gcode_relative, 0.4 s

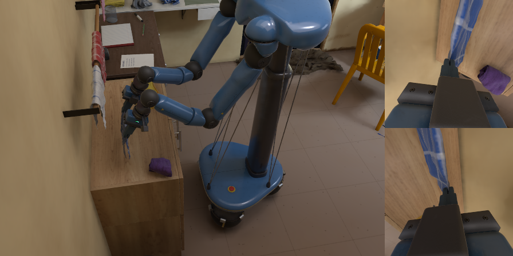R 656 90 984, 52 -1 -86, 86 0 52, 2. L 656 258 985, 52 0 -86, -86 0 -52, 2. Base. Camera 578 1391 2124, -13 -70 -71, -98 18 1

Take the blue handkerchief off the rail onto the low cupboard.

T1 G91 G1 X43.5 Y29.9 Z-20.6 A0.1 B0.9 C-0.2 S0.0
T2 G91 G1 X43.9 Y30.0 Z-20.6 A-0.2 B0.9 C-0.1 S0.0
M100 (base) 0.5 -0.1 0.0
